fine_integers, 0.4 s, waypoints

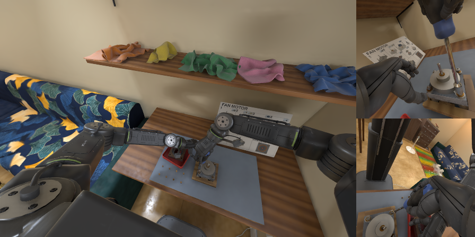R 401 1 247, 0 -7 -100, -74 67 -5, 21, tips 13 21 104, 20 54 105, 5 56 105, -9 36 47, -18 35 43. L 478 29 138, -4 -46 -89, -63 70 -33, 49, tips 13 -8 104, 20 -70 106, 5 -70 105, -8 -34 55, -18 -33 50. Base. Camera 131 27 756, 66 23 -71, 33 -94 0
40091,115,24718,12591,-28409,997,2127,1286,2089,10413,2023,5402,10509,516,5551,10511,-851,3592,4714,-1812,3464,4301,47810,2949,13836,9463,-27183,6394,4890,1262,-846,10449,1968,-6987,10560,538,-7006,10536,-807,-3388,5547,-1801,-3261,4998,0,0,0

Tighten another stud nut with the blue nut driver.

40084,16,24149,12512,-28416,1157,615,1331,3046,10199,1925,4844,10345,418,5082,10330,-849,3568,4706,-1781,3463,4303,47828,2976,13822,9464,-27187,6389,4956,1265,-854,10450,1969,-7003,10561,539,-7022,10538,-810,-3383,5521,-1787,-3262,5007,1,3,2
